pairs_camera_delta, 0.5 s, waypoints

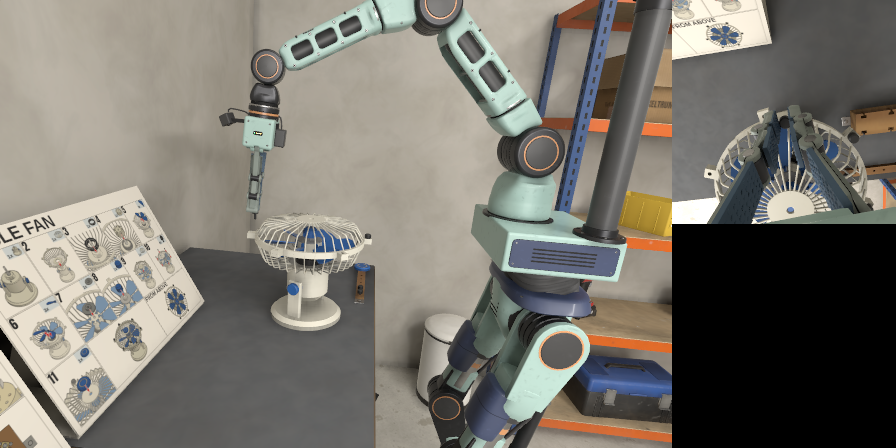R -181 -48 900, -16 95 26, -2 -27 96, 13. Base. Camera 449, 7 -96 -26

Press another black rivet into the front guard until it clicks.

position x=-3 y=+16 z=-26 rotation rx=-0.4 ry=-1.2 rz=+0.1 grip=-13 | base forward=+0 left=+0 turn_left=+0.0
